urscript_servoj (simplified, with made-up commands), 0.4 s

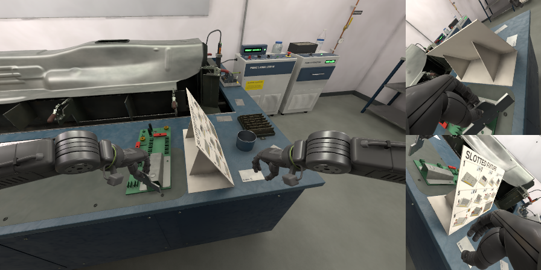R joints 120 69 -123 137 68 -50 45, 427 -188 935, 0 0 -100, 86 50 0, 24, tips 13 21 104, 20 58 105, 5 58 105, -8 34 55, -18 33 50. L joints 106 72 -107 137 68 -55 43, 428 180 936, 0 0 -100, -87 50 0, 0, tips 13 -32 104, 19 -45 106, 5 -45 105, -8 -36 47, -18 -35 43. Torso joints 654. Base. Head 0 40. Camera 144 -5 1333, 76 0 -65, 0 -100 0
right: servoj([2.0968, 1.2106, -2.1471, 2.3846, 1.1840, -0.8802, 0.7885])
right: rq_move(180)
right: set_thumb([0.013, 0.021, 0.104])
right: set_index([0.020, 0.058, 0.105])
right: set_middle([0.005, 0.058, 0.105])
right: set_ring([-0.008, 0.034, 0.055])
right: set_little([-0.018, 0.033, 0.050])
left: servoj([1.8490, 1.2506, -1.8729, 2.3829, 1.1812, -0.9613, 0.7457])
left: rq_move(255)
left: set_thumb([0.013, -0.032, 0.104])
left: set_index([0.019, -0.045, 0.106])
left: set_middle([0.005, -0.045, 0.105])
left: set_ring([-0.008, -0.036, 0.047])
left: set_little([-0.018, -0.035, 0.043])
set_torso([0.654])
set_base([0.000, 0.000, 0.0000])
set_head([0.0003, 0.6995])

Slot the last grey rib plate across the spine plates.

right: servoj([2.0958, 1.2089, -2.1473, 2.3830, 1.1832, -0.8792, 0.7887])
right: set_middle([0.005, 0.057, 0.105])
right: set_little([-0.018, 0.033, 0.049])
left: servoj([1.8491, 1.2513, -1.8724, 2.3825, 1.1824, -0.9613, 0.7446])
left: set_thumb([0.015, -0.049, 0.097])
left: set_index([0.017, -0.035, 0.101])
left: set_middle([0.004, -0.038, 0.102])
set_base([-0.062, 0.068, -0.0304])
set_head([0.0026, 0.6991])
